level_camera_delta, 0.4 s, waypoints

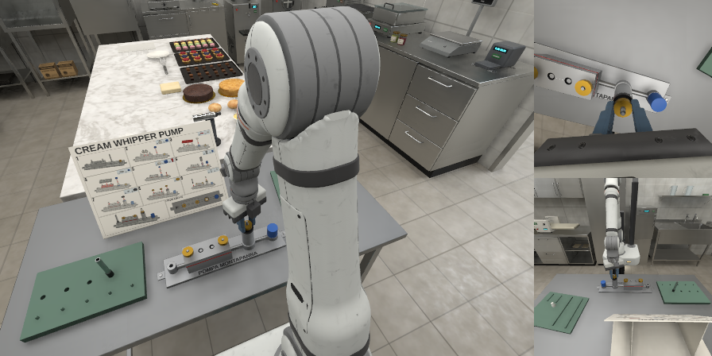R -57 600 447, 0 100 0, 73 0 69, 27. Base. Camera 715, 0 68 73, 100 0 0

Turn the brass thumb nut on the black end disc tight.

R501500499500481500512
